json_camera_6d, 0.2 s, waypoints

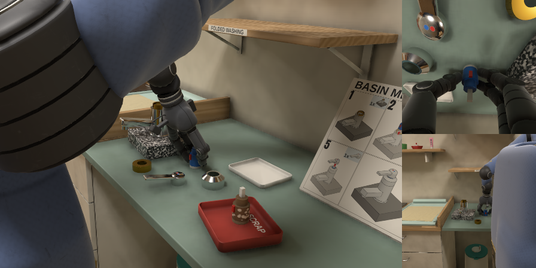R -13 59 1040, 32 79 53, -56 -29 78, 28, tips 0 -26 177, 15 26 178, -15 24 178. Camera 439, 3 -94 -34
{"arm": {"position": [-0.013, 0.059, 1.040], "rotation": [-0.766, 0.542, -0.346, -0.559, -0.294, 0.775], "gripper": 0.028, "thumb": [0.000, -0.026, 0.177], "index": [0.015, 0.026, 0.178], "middle": [-0.015, 0.024, 0.178]}}

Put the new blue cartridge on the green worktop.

{"arm": {"position": [-0.018, 0.047, 1.032], "rotation": [-0.766, 0.540, -0.349, -0.561, -0.294, 0.774], "gripper": 0.048, "thumb": [0.000, -0.035, 0.176], "index": [0.015, 0.035, 0.178], "middle": [-0.015, 0.034, 0.178]}}
